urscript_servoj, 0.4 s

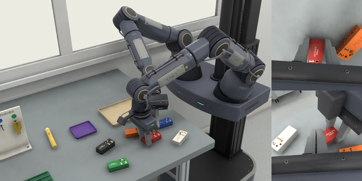R joints 1 59 38 100 34 -15 92, 546 150 58, 50 71 -50, 82 -57 0, 1. L joints -10 57 -4 58 -17 75 9, 599 150 17, -11 1 -99, -9 -100 0, 29. Torso joints 410. Camera 1216 872 784, -54 -67 -50, -77 64 -3
servoj([0.0151, 1.0216, 0.6684, 1.7393, 0.5952, -0.2561, 1.6119]) # right
rq_move(253) # right
servoj([-0.1749, 0.9879, -0.0775, 1.0137, -0.2894, 1.3079, 0.1559]) # left
rq_move(188) # left
set_torso([0.410])

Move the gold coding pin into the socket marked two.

rq_move(254) # right
servoj([-0.1718, 1.0033, -0.0776, 0.9944, -0.2886, 1.3113, 0.1537]) # left
rq_move(255) # left
